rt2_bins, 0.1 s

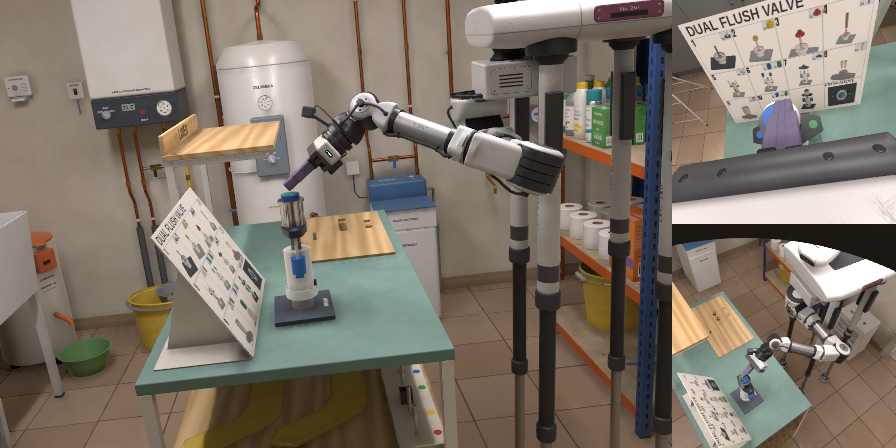R 679 234 290, 79 12 -60, 15 -99 0, 0. Base. Camera 483 1547 572, 8 -96 -28, -99 -5 -10

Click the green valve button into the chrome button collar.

0 127 127 134 128 127 128 255 128 128 128
